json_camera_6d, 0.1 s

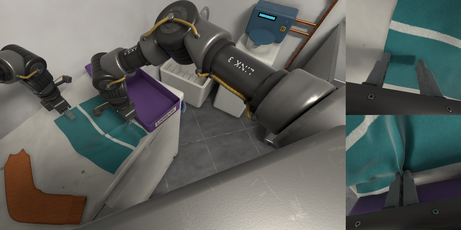R -188 26 713, 0 54 84, -71 -59 38, 2. L -452 -7 732, 0 54 84, 75 55 -36, 44. Base. Camera 1488, 0 -54 -84
{"right": {"position": [-0.188, 0.026, 0.713], "rotation": [-0.700, 0.599, -0.387, -0.714, -0.590, 0.378], "gripper": 0.002}, "left": {"position": [-0.452, -0.007, 0.732], "rotation": [0.657, -0.635, 0.406, 0.754, 0.553, -0.356], "gripper": 0.044}, "base": [0.000, 0.000, 0.000]}

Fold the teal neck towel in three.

{"right": {"position": [-0.188, 0.026, 0.712], "rotation": [-0.700, 0.599, -0.387, -0.714, -0.591, 0.376], "gripper": 0.000}, "left": {"position": [-0.431, 0.002, 0.700], "rotation": [0.644, -0.641, 0.417, 0.765, 0.545, -0.344], "gripper": 0.044}, "base": [0.000, 0.000, 0.000]}
